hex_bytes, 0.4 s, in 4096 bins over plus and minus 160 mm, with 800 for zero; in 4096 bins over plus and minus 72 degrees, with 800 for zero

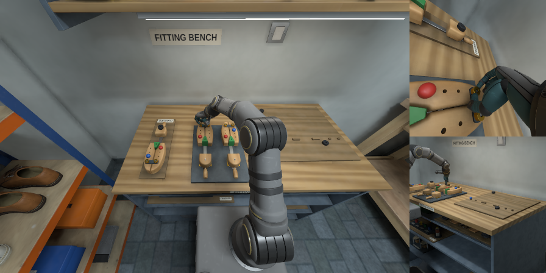R -20 564 566, 0 100 0, -75 0 66, 6, tips 14 25 90, 15 51 91, 6 36 59. Base. Head 0 49. Camera 623, 0 76 65, 100 0 0

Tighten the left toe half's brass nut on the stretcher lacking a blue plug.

7F97E681B80980CC92FFF80182B7FC8067D07F38008017CC800800800800800
